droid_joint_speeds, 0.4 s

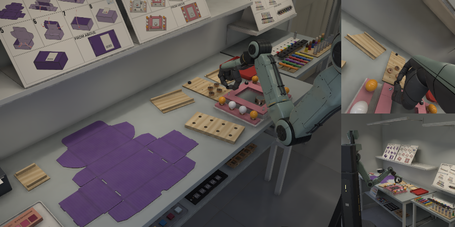R joints 66 19 112 11 -93 -13, 365 -498 873, 2 -3 -100, 66 -75 3, 3, tips 22 39 129, 25 69 131, 8 53 79, -13 51 70. Torso joints 561. Base. Camera 459 813 1623, 11 -82 -57, -99 -12 -2

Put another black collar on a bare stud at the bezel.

[0.02, -0.04, 0.06, 0.01, -0.03, -0.01, 1.00, 0.000, 0.000, 0.000, 0.000, 0.000, 0.000, 0.000, 0.000, 0.000, 0.000, 0.000, 0.000, 0.000, 0.000, 0.000, 0.000]
